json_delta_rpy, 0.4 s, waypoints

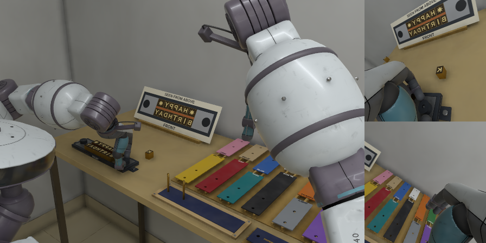R 650 -320 287, 0 0 -100, 100 0 0, 119, tips 21 -14 152, 30 130 154, 6 130 155. L 659 155 12, 2 1 -100, -82 -58 -2, 18, tips 24 -31 133, 25 -85 135, 9 -54 92. Base. Camera 25 -616 562, 71 59 -38, 64 -77 1

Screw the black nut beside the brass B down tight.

{"right": {"position": {"x": 0.2, "y": 0.1, "z": -0.1}, "thumb": {"thumb_x": 0.0, "thumb_y": 0.1, "thumb_z": 0.0}}, "left": {"position": {"x": 0.2, "y": 0.1, "z": -1.7}, "grip": 0.08, "thumb": {"thumb_x": 0.0, "thumb_y": -5.0, "thumb_z": 0.0}, "index": {"index_x": 1.1, "index_y": 7.2, "index_z": 0.4}, "middle": {"middle_x": 0.7, "middle_y": 0.0, "middle_z": 0.7}}}
